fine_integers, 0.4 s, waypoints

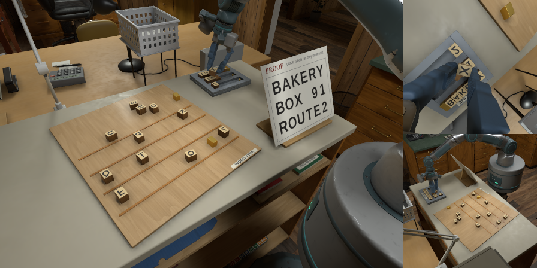R 734 -196 77, 12 21 -97, 92 34 19, 26. Base. Camera 140 489 514, 51 -55 -66, -72 -70 3
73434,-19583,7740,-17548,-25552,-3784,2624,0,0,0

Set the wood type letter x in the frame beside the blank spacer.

73076,-25519,6940,-22986,-19592,-3437,1632,-6,-45,-2
